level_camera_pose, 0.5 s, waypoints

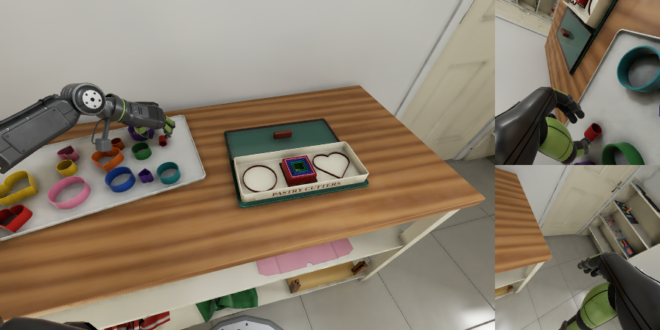R 528 245 142, 0 100 1, 63 -1 78, 96, tips 15 -12 123, 21 106 124, 4 106 125, -13 107 122, -28 104 102. L -270 454 528, -12 90 42, -96 -1 -27, 32, tips 15 -24 124, 24 -70 125, 6 -70 125, -10 -40 66, -21 -39 60. Base. Head 10 48. Camera 516, 0 75 67, 100 0 0
R632561285500600501563499578096t500500500i500500500m500500500r500500500l500500500 L433613382488590542404499473032t500500500i500500500m500500500r500500500l500500500 B500500500 E500500

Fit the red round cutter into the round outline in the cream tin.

L432619384483583554404500470032
